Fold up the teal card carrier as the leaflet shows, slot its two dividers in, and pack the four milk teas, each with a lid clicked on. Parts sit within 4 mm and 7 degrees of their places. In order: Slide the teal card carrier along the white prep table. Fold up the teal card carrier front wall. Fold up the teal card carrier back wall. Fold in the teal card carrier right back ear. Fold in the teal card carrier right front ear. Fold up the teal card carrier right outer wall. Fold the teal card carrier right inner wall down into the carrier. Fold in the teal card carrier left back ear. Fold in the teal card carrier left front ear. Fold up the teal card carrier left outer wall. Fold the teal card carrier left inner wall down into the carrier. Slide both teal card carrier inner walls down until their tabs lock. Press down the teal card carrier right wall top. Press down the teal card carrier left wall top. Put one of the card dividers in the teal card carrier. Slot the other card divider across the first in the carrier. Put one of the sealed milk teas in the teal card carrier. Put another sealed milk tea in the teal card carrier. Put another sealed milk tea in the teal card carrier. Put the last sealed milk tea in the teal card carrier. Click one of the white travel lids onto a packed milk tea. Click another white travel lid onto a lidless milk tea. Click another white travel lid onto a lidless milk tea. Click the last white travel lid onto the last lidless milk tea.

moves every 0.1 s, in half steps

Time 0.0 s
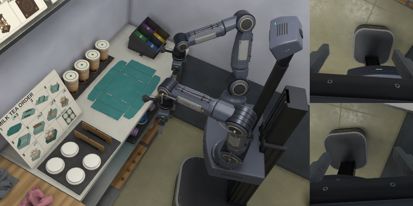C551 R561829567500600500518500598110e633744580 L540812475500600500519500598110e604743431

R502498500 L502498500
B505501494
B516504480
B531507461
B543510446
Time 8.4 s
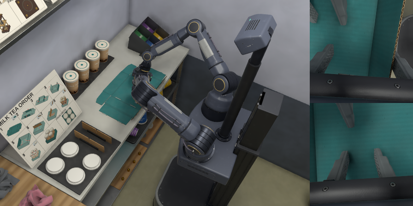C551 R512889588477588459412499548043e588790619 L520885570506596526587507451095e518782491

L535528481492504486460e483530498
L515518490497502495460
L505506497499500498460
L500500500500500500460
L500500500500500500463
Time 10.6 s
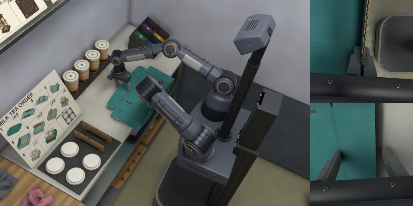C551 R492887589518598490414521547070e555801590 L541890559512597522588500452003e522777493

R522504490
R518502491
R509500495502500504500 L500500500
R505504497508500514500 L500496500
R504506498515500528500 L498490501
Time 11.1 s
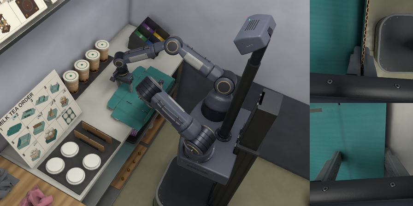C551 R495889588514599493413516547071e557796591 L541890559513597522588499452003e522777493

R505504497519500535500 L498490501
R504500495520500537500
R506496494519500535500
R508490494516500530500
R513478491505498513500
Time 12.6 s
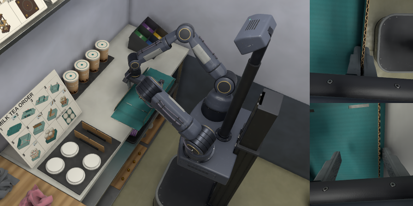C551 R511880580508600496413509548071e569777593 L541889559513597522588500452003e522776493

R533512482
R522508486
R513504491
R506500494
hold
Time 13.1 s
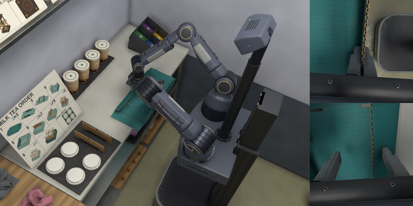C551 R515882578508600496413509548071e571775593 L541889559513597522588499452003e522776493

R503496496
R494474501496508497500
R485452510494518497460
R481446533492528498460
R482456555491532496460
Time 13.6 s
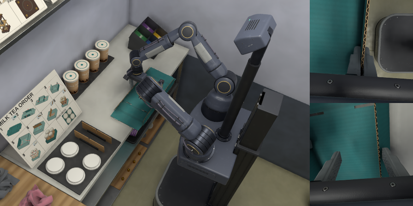C551 R512874580509599491419512557071e573774594 L541889559512597523587500451003e522776493

R486474576489536497500
R487488586489536497500
R493496592490538499500
R495498591492536498500
R497498595492536498460
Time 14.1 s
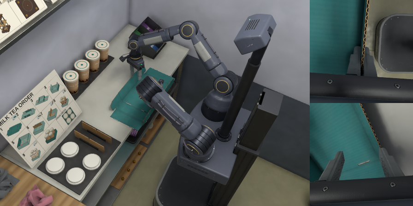C551 R509871602507598479441521578053e575780603 L541889559512597523588500452003e523776493

R499502600492536498460
R501504604490538499461
R501508599490536499500
R504522584492536498500
R510540565491538496500
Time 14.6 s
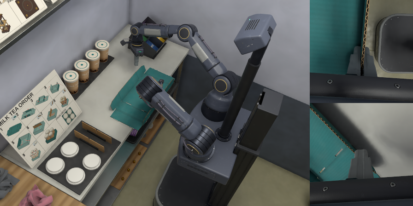C551 R509872626501595470467528590000e575793612 L541889559512597523588500452003e523776493

R520558533491536496500
R530562509492536498500
R545540483493534499500
R559514466492536498500
R560498447490536499500
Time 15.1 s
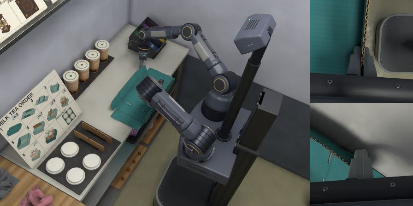C551 R518885629492593463501537593000e583792618 L541889559512597523588500452003e522776493

R550498437489536497500
R534502425489536497500
R518506420491536496500
R502502424492534498500
R500498436492528498500
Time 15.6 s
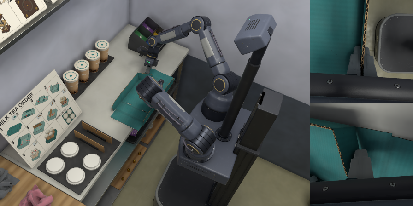C551 R526885614483590460528543585000e592780616 L541889559512597523588500452003e522776492

R525496462498520496500
R561494490508512494500
R593492509513508491500
R608494515513506491500
R616496526512504493500
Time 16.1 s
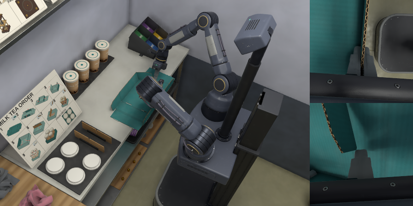C551 R539884609482592466543538582000e600770612 L541889559512597523588500452003e522776493

R612498535511502494500
R610500541509500495500
R609502534506500494500
R603502501501500497500
R584502462495500503500
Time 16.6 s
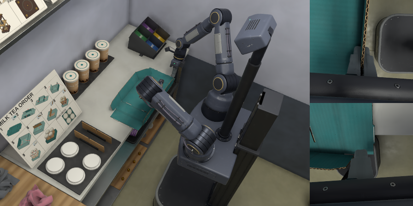C551 R570884617485595473546531584000e615763611 L541889560512597523588500452003e522776493

R530500434491500505500
R468500431491500505500
R422498456491498505500
R405498480491500505500
R402498487491500505500
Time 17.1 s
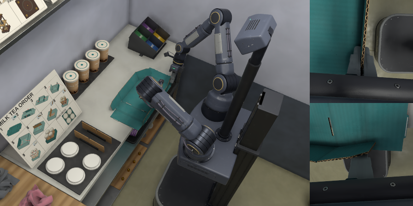C551 R564885605482592467544538581000e613764612 L541889559512597523588500452003e522776493

R406498473491500505500
R418498449491500505500
R433498427491500505500
R463498411
R491498407497500504500
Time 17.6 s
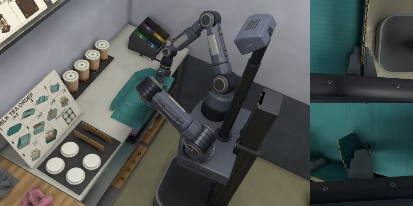C551 R543885592479589459542546578000e601769612 L541889560512597523588500452003e523776493

R513496418
R525498437
R520498465
R509498484
hold
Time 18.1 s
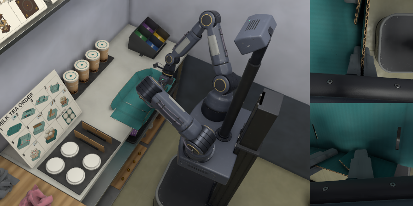C551 R546885579477588459542547578000e601766609 L541889559512597523587501451003e522776492

hold
R503470501
R504440507
R517422518502500504500
R535430531505500509500
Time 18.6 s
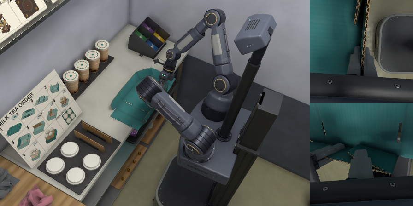C551 R547875580477588460542547578000e607760605 L541889560512597523588500452003e522776492

R560460545507500517500
R579488555510500522500
R591506560513500525500
R589514559513500525500
R569538549511500521500
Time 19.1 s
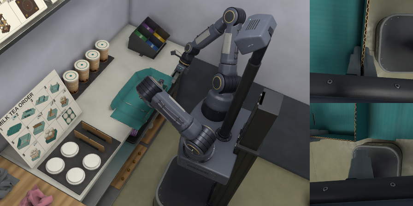C551 R566871594460586468533546582000e630755602 L541889559512597523588501452003e522776493

R548566538509500518500
R521592523507498512500
R499600512505498509500
R484586509507500510500
R476562511511502512500
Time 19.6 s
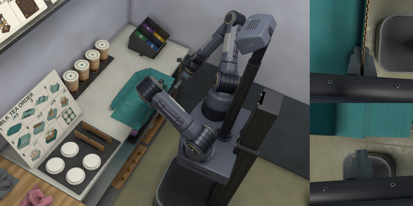C551 R571891600451582471527546585000e638776622 L541889559512597523588500452003e522776493

R466532516517502518500
R459508520519502522500
R472482515514502517500
R490462503
R496450493
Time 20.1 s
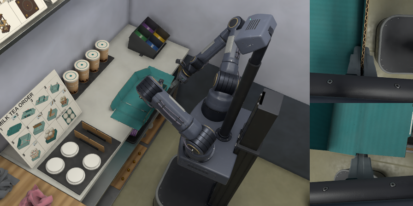C551 R564894604439577482523539589000e647787626 L541889560512596524588501453003e522776492

R495446487
R491450480
R489454474
R485462467
R483470468499502498500
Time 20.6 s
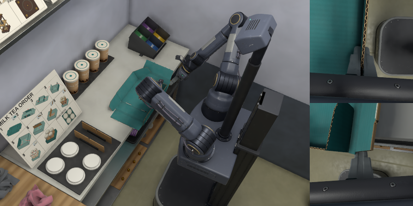C551 R562883600440578482523538589000e644775620 L541888560513596525588501453003e522776491

R481464481500502491500
R480454497499504482500
R478448505500504479500e420404414
R475452504502506478500e431426419
R476460502502506478500
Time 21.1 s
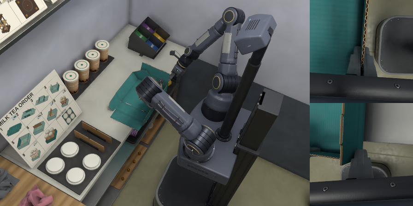C551 R556872598451586484531535589000e628756604 L540889560512596524588501453003e522776492

R473464501502506478500
R469472496505506475500e449474452
R463482490507506471500e439486462
R466490491509506470500
R477496494508504473500
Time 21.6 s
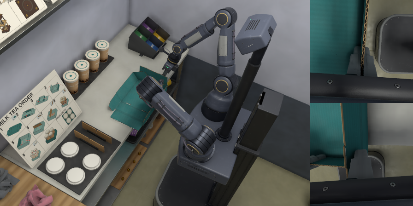C551 R548866597471595490542522588000e613750592 L540889559512597523588501453003e522776492

R485498497508504477500
R485498497507502480500
R479500500509502475500
R471502509512502468540
R473502510511502474540
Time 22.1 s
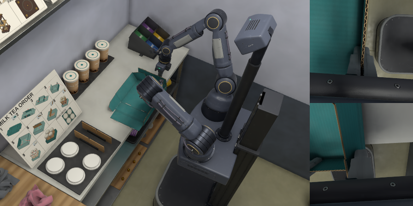C551 R544866597491599496547508588000e600751587 L540889559511597523589501454003e523776493

R484502504507502487540
R496500502503500496540
R498500496500500500540
R497500495499500503540
R497500495499500503535
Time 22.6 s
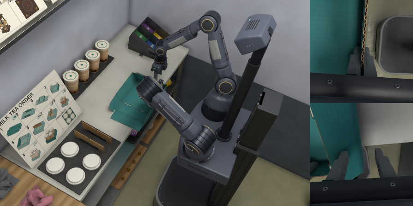C551 R541867598501600501548499588046e595752586 L540889559511596524589501454003e523775492

hold
hold
hold
hold
R501516497
R501540497498500501483
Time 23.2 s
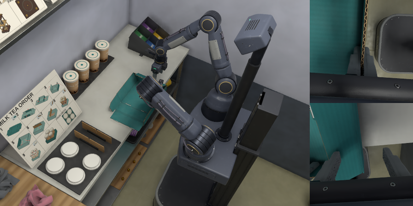C551 R541867598500600500548500588073e595752586 L540889559511597523588501453003e523776493

R502562499
R501572502
R504572503502500499500
R504566503
R506558508504500498487
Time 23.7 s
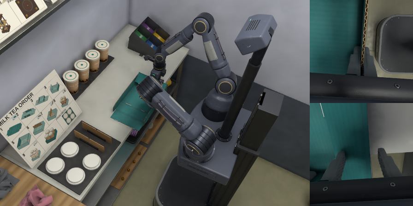C551 R540879597498600498547503588056e588758589 L541889559511597523588501453003e523776493

R507558510504502495500
R500500504500500500508 L498500501500500500500
R500500504
hold
hold
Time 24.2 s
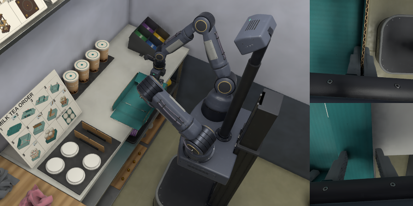C551 R539879596496600495547506588054e589758590 L540889560511597523588502453003e523776493

hold
hold
hold
R504502498503500496486
R503502494506502494500
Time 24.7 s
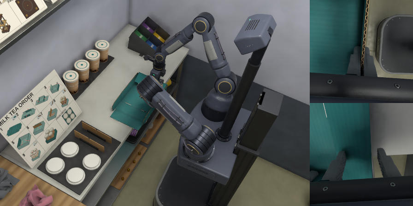C551 R539879596496600497547505588054e588758589 L540889560511597524588502453003e523775493

R501500490508502494500
R501500490506502494500
hold
R501502497
R501508497
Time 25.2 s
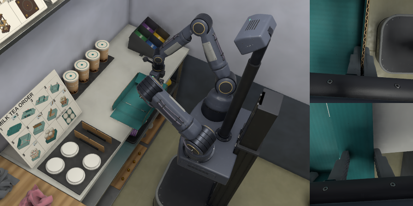C551 R539879595500600501548499588041e586758586 L540889560511597523588502453003e523776493

R501512497
R502514499
R502514499
R502514499
R502514499
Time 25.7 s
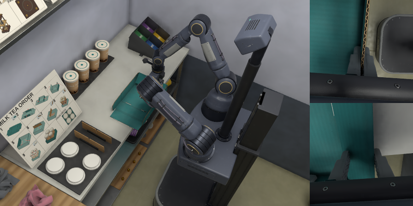C551 R539882595500600501548499588040e584759586 L540889560511597523588502453003e523776493

R504514498
R504514498
R502514499
R503514501
R503512501
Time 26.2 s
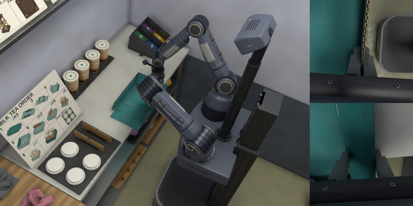C551 R539885595500600500548499588040e582761587 L540889560511597523588502453003e523776493

R503508501
hold
R502502499
hold
R503502501500500500490
R506506506
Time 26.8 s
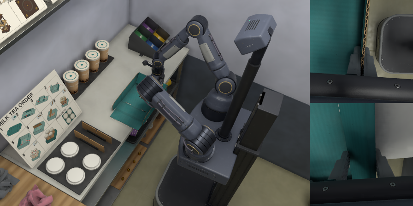C551 R539886595500600500548500588040e581761587 L540889560511597523588502453003e523776493

R509512513
R511512517502500499500
R510508515
R508506511
R507506510502500499468
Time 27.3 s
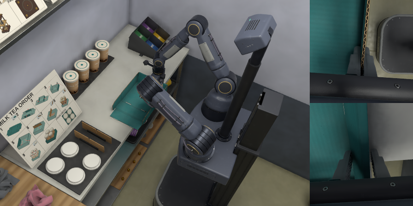C551 R541888597500600500548500588027e581762589 L540889560511597524588502452003e523776493

hold
hold
hold
hold
hold
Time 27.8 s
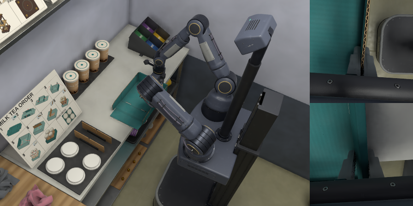C551 R541887597499600498548502588019e582762591 L540889560511597524588502452003e523776493

hold
hold
hold
hold
hold
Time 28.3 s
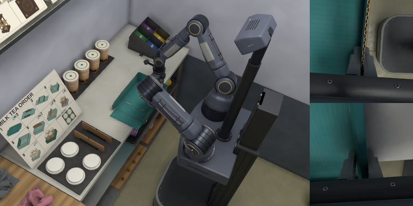C551 R541887598500600498548502588018e582762590 L540889560511597524588502452003e523776493

hold
hold
hold
hold
hold
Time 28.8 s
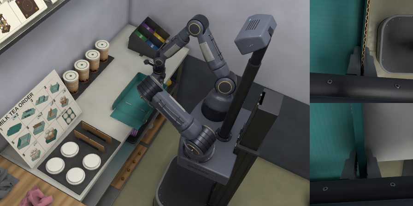C551 R541887598500600499548501588014e582762590 L540889560511597524588502452003e523776493

hold
L501502497
hold
hold
hold
hold
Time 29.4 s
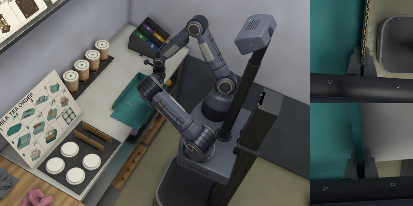C551 R541887598501600501548499588009e581762589 L540889560511597524588502452003e523776493

hold
hold
L502498499500500500500
hold
hold
hold
L502500499500500500520
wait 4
L499498498
